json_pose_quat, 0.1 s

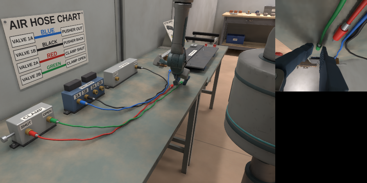R 577 -159 878, 37 -61 -70, 92 35 19, 24. Base. Camera -148 726 1346, 71 -56 -44, -62 -79 0
{"arm": {"position": [0.577, -0.159, 0.878], "rotation": [0.360, 0.552, 0.738, -0.144], "gripper": 0.024}, "base": [0.000, 0.000, 0.000]}

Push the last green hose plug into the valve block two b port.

{"arm": {"position": [0.579, -0.161, 0.870], "rotation": [0.360, 0.552, 0.738, -0.143]}}
